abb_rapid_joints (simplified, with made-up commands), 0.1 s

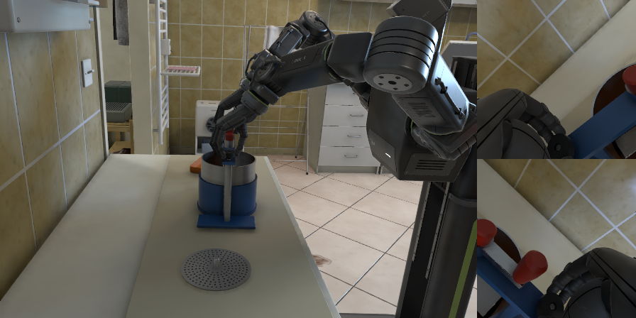R joints 134 23 -127 107 88 -54 79, 536 -58 999, -2 0 -100, 100 6 -2, 21, tips 13 23 104, 18 57 106, 3 56 104, -11 52 102, -23 53 92. L joints 131 38 -124 111 82 -62 77, 535 138 998, -2 -1 -100, -100 -6 2, 21, tips 12 -24 103, 17 -57 105, 3 -58 104, -11 -54 102, -23 -56 92. Torso joints 625. Base. Camera 538 997 1275, -3 -95 -32, -100 1 4
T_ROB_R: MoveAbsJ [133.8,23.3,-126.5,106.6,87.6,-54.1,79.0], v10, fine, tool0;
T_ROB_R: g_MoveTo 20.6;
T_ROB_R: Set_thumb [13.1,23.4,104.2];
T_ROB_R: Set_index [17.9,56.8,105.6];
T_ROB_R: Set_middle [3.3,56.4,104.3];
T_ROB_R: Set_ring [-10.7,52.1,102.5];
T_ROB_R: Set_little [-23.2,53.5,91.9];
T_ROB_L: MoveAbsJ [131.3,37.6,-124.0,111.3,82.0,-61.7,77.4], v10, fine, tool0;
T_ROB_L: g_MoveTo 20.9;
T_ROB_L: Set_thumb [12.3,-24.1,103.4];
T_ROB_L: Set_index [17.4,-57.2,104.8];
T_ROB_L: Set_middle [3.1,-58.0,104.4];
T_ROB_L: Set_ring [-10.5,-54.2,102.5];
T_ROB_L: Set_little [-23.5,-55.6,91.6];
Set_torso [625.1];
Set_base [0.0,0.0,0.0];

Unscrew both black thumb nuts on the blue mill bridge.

T_ROB_R: MoveAbsJ [125.8,34.3,-119.4,103.9,98.9,-43.3,30.4], v500, fine, tool0;
T_ROB_R: g_MoveTo 5.8;
T_ROB_R: Set_thumb [14.4,41.7,98.3];
T_ROB_R: Set_index [17.0,44.5,102.5];
T_ROB_R: Set_middle [3.5,53.4,103.3];
T_ROB_R: Set_ring [-10.7,51.1,102.4];
T_ROB_R: Set_little [-23.1,52.5,91.9];
T_ROB_L: MoveAbsJ [134.1,23.9,-128.5,105.2,89.2,-76.6,109.9], v600, fine, tool0;
T_ROB_L: g_MoveTo 5.7;
T_ROB_L: Set_thumb [15.2,-38.0,99.9];
T_ROB_L: Set_index [17.5,-46.7,102.8];
T_ROB_L: Set_middle [3.7,-52.7,103.5];
T_ROB_L: Set_ring [-10.5,-53.2,102.5];
T_ROB_L: Set_little [-23.4,-54.5,91.6];
Set_base [-0.1,0.0,0.0];
